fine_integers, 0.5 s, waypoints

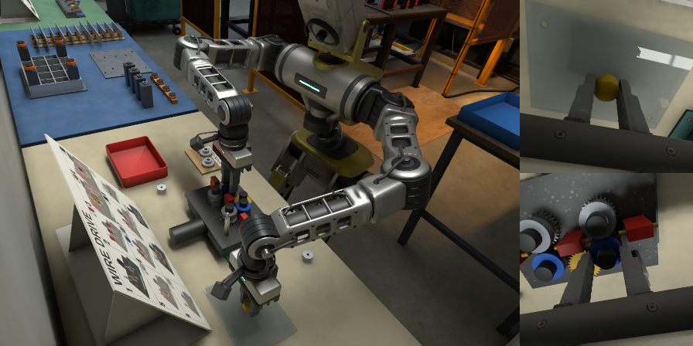R 414 46 922, 1 0 -100, -15 -99 0, 31. L 553 304 845, 0 0 -100, -15 -99 0, 25. Base. Camera 857 584 1517, -56 -55 -62, -75 65 10
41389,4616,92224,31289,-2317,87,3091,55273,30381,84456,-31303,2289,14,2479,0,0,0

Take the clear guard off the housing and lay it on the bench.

41381,4607,92248,31289,-2222,109,0,55251,30383,84496,-31340,2296,71,3779,-2,3,-2
